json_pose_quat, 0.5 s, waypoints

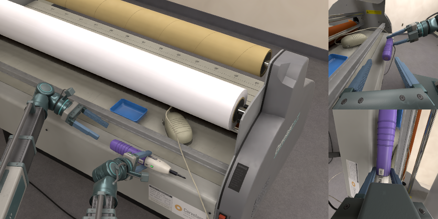R 628 69 51, 86 0 -51, 51 -1 86, 40. L 633 266 83, 16 -91 -37, -96 -23 15, 68. Camera -238 -508 1145, 66 39 -64, 53 -85 3
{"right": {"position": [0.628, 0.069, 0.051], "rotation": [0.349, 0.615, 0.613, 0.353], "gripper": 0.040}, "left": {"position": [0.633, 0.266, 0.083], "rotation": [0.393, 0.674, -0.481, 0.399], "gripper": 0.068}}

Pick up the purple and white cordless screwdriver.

{"right": {"position": [0.628, 0.069, 0.052], "gripper": 0.000}, "left": {"position": [0.632, 0.125, 0.053], "rotation": [0.415, 0.659, -0.562, 0.278]}}
